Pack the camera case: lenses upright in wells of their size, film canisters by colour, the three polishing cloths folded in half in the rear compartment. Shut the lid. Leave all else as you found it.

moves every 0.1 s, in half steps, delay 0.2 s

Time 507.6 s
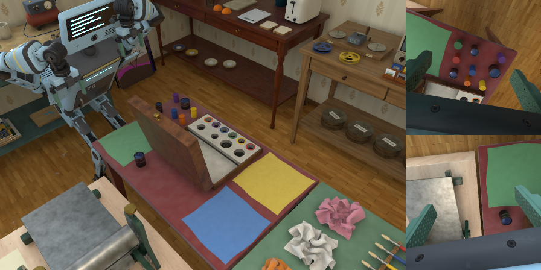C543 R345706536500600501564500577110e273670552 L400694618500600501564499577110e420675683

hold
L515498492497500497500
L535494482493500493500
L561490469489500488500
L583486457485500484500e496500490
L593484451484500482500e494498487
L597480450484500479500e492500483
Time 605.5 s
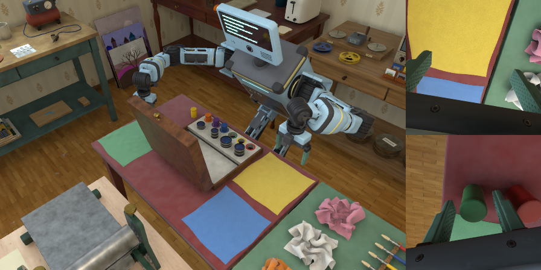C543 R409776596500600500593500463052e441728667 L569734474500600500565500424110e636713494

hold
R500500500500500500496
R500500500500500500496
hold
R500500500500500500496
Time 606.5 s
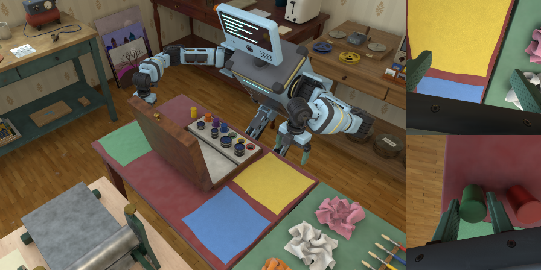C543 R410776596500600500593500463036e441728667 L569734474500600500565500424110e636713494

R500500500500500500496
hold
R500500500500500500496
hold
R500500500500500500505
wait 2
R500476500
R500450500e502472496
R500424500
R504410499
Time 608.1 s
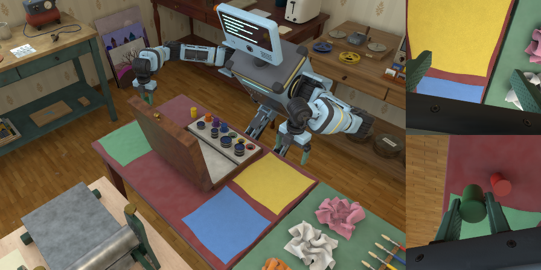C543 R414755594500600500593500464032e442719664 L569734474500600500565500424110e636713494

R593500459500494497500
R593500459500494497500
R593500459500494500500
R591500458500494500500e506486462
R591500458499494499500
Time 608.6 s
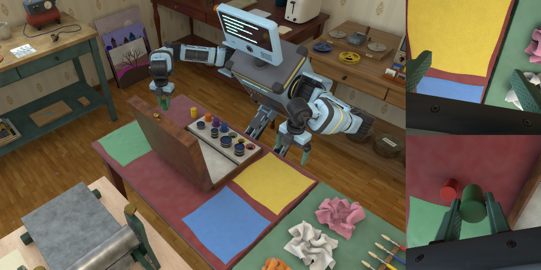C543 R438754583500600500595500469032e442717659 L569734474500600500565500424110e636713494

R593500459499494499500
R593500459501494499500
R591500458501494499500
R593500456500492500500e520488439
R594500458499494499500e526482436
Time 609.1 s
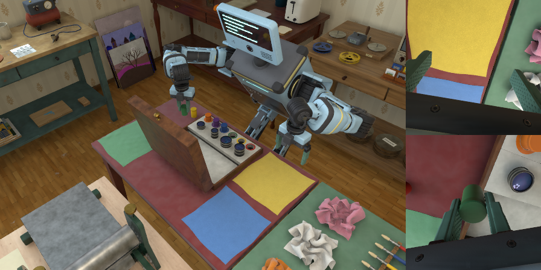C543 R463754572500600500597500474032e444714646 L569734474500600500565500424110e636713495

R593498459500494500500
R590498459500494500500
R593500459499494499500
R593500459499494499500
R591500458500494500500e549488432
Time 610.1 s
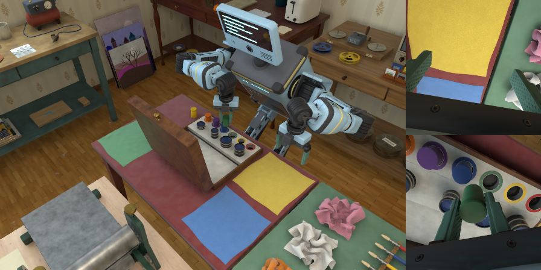C543 R514754549500600501599500486032e465708609 L569734474500600500565500424110e636713494

R506546497
R500526500
hold
hold
hold
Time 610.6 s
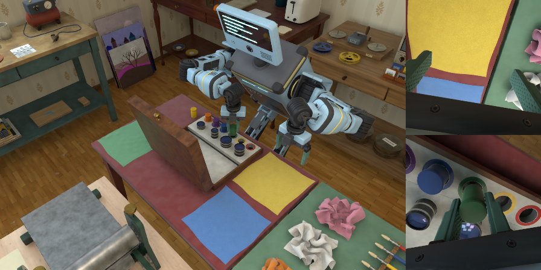C543 R520765547500600500599500487032e467714604 L569734474500600500565500424110e636713494

R499500501
R499502501
R497506500
R499510499
R500512500
R500512500
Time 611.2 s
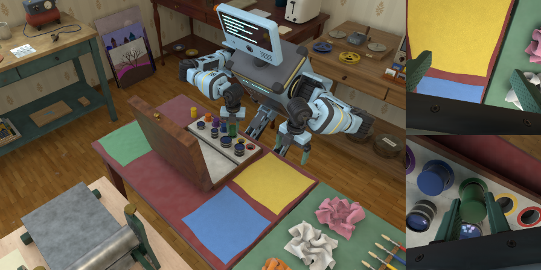C543 R519766547500600500599500487032e467715605 L569734474500600500565500424110e636713494

R500510500
R500510500
R500512500
R500512500
R500510500
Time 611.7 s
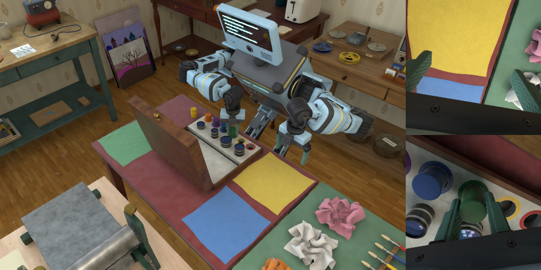C543 R519769547500600500599500488032e467716604 L569734474500600500565500424110e636713494

R500510500
R500512500e500500500
R500512500e500500500
R500500500e500500500
Re499504501
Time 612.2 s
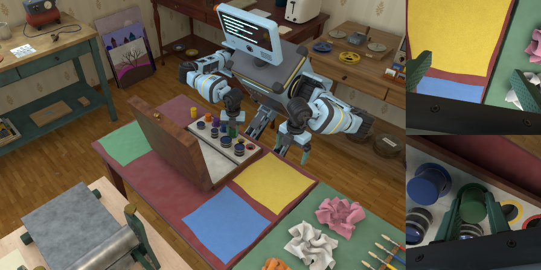C543 R520772547500600500599500487032e467718604 L569734474500600500565500424110e636713494

Le500500500
hold
hold
hold
R500500500500500500511
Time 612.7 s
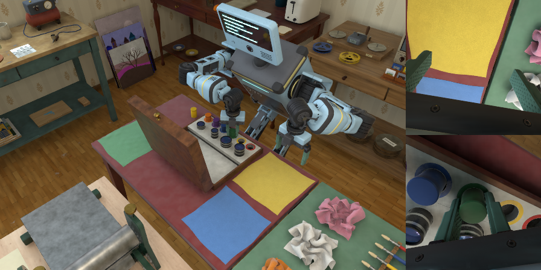C543 R520772547501600500599499487032e466719604 L569734474500600500565500424110e636713494

hold
hold
hold
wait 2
R500478500
R499454501500500500509
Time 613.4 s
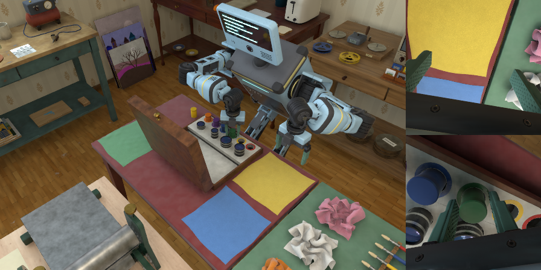C543 R520772547500600500599500487043e467719604 L569734474500600500565500424110e636713494

R494436508e499464511
R486434518500502500500e492460521
R464454538e471474540
R445482555500502500500e452494557
R436498566500504500500e444504569
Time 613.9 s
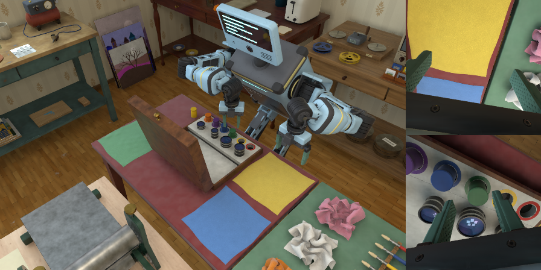C543 R517758550500600500599500487052e466712606 L569734474500600500565500424110e636713494

R434500570e445506577
R434498570501504501500e451504580
R434500570
R436500569501504499500
R434502570
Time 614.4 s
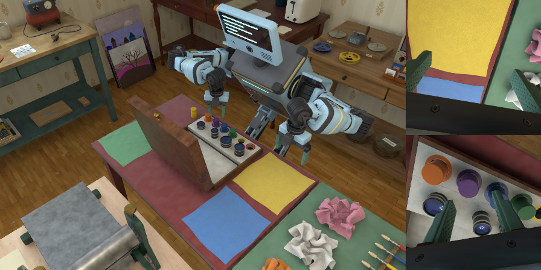C543 R499757568500600500599500483052e452712626 L569734474500600500565500424110e636714494

R434500568501502501500
R434500568501504501500e479508590
R434506568e483512594
R437510565500502500500e488516591
R451514553
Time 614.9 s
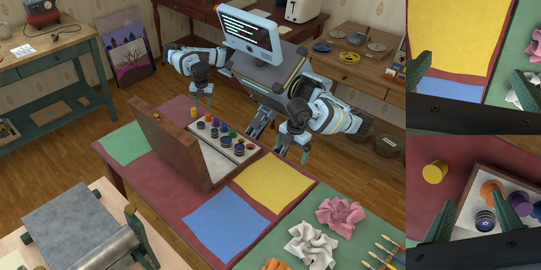C543 R482757587500600500598500481052e443716650 L569734474500600500565500424110e636713494

R469516534
R485510516
hold
hold
hold
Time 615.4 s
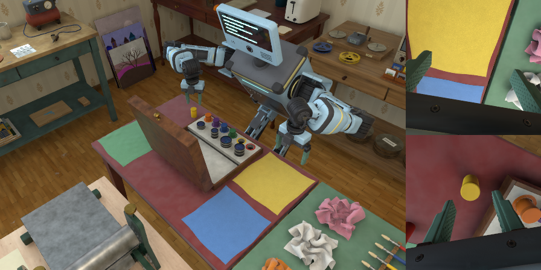C543 R472761597500600500598500480052e442720667 L569734474500600500565500424110e636714494

R497510500
R496524498
R493536498
R493544498
R496548498
R500548500
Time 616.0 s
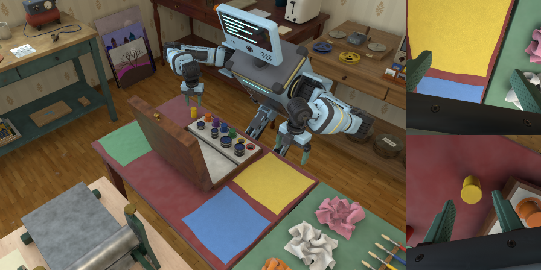C543 R471765597500600500598500480052e441722667 L569734474500600500565500424110e635714494

R500538500
R500526500
R500512500
hold
hold
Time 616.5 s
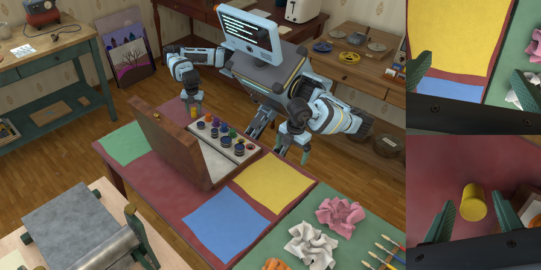C543 R471776597500600500598500480052e441727668 L569734474500600500565500424110e635714494

R500500500501500501496
hold
R500500500500500500496
R500500500500500500496
hold
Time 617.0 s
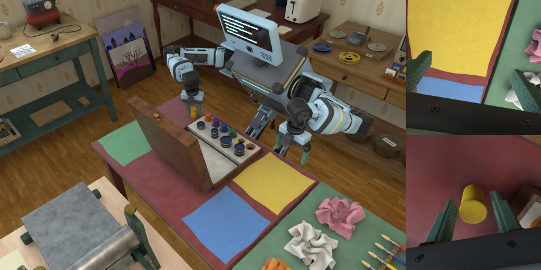C543 R471776597500600501598500480047e441728668 L569734474500600500565500424110e635714494

R500500500500500500496
hold
R500500500500500500496
hold
R500500500500500500496
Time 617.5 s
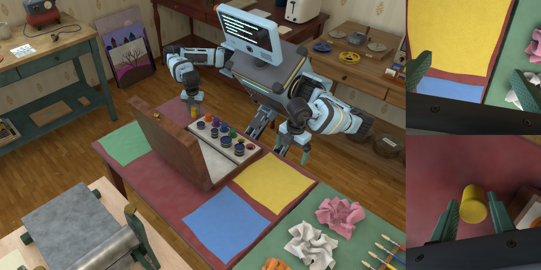C543 R471776597500600500598500480036e441728668 L569734474500600500565500424110e635714494

hold
R500500500500500500496
hold
R500500500500500500496
hold
R500500500500500500505
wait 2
R500476500e501480501
R500450500
R500426500
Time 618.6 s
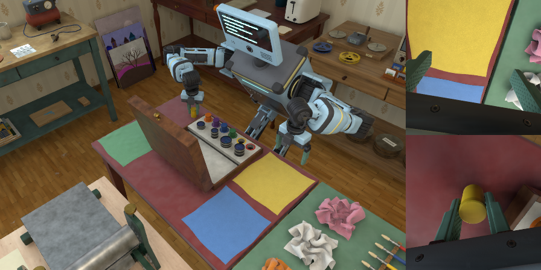C543 R471776597500600500598500480031e441728668 L569734474500600500565500424110e635714494

R503414497
R515420487
R528440472
R546468453500498500500
R561490436e511478417
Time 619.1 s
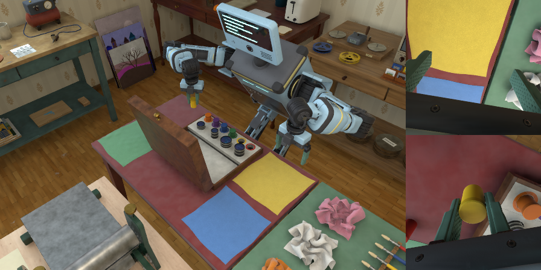C543 R472758595500600500598500480031e442718665 L569734474500600500565500424110e636713494

R569500430499498499500e517478412
R569500427499498499500e523482409
R569500427500498500500e530484405
R569500430500498500500e536486408
R569500430e540486416
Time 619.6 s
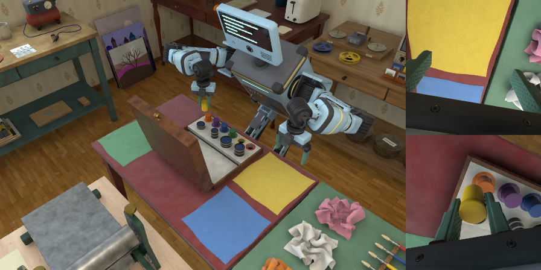C543 R488753579500600500598500482031e446712643 L569734474500600500565500424110e635713494

R569500430499496499500
R569500430
R569500430
R567500428499498501500
R567498428e566490432
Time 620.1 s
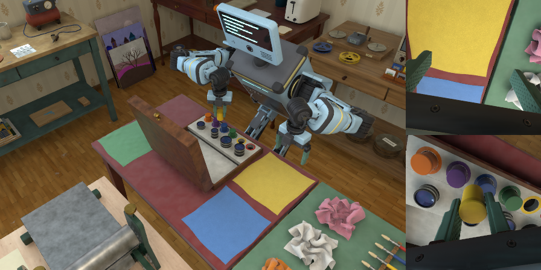C543 R507754559500600501599500484031e457709618 L569734474500600500565500424110e636713494

R567500431497498500500e570490437
R564504434499496499500
R549526450
R530550467
R512556484
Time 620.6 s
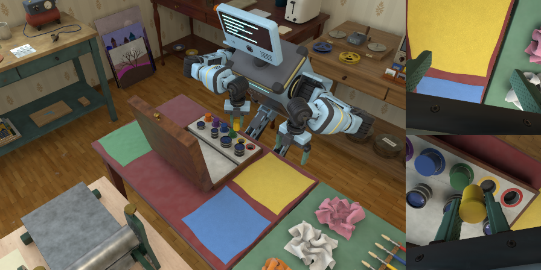C543 R525754540500600500599500486031e476708599 L569734474500600500565500424110e636713494

R503548494
R500526500
hold
hold
hold
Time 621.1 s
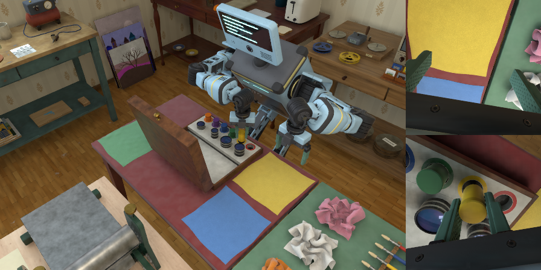C543 R529766536500600500599500487031e479715595 L569734474500600500565500424110e636713494

R500500503
R500504506
R500508506
R500510503
R500510500
R500512500
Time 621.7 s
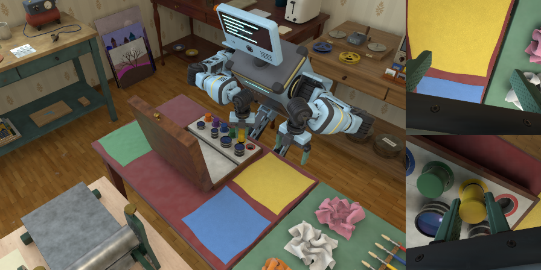C543 R529767537500600500599500487031e478715595 L569734474500600500565500424110e636713494

R500512500
R500512500e499498499
R500512500
R500510500
R500510500
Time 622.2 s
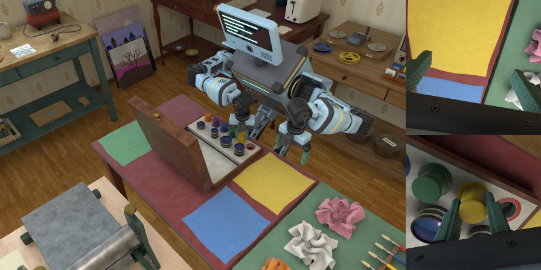C543 R529770537500600500599500487031e478716595 L569734474500600500565500424110e636713494

R500512500
R500512500
R500500500
hold
hold
hold
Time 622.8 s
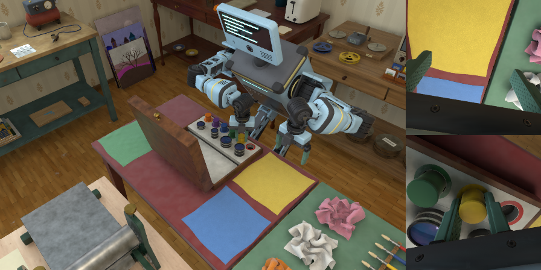C543 R529772537500600500599500487031e478717595 L569734474500600500565500424110e636713494

hold
hold
R500500500500500500512
hold
hold
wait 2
